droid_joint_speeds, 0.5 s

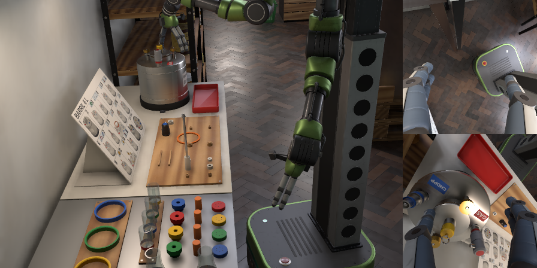R joints 31 5 101 -13 -74 -155, 463 -466 254, -4 9 -100, -57 82 10, 126, tips 0 -75 146, 12 72 147, -12 73 147. L joints 58 -5 64 15 -107 -8, 240 339 12, 21 -27 -94, -52 -84 12, 126, tips 0 75 145, 12 -74 147, -12 -74 147. Torso joints 817. Base. Camera 670 1498 868, -14 -87 -47, -98 19 -6

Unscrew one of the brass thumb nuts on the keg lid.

[-0.06, 0.07, -0.04, -0.21, -0.32, 0.63, 0.00, 0.000, 0.000, 0.000, 0.000, 0.000, 0.000, 0.000, 0.000, 0.000, 0.00, 0.00, 0.00, 0.00, 0.00, 0.00, 0.00, 0.000, 0.000, 0.000, 0.000, 0.000, 0.000, 0.000, 0.000, 0.000, 0.000, 0.000, 0.000, 0.000]
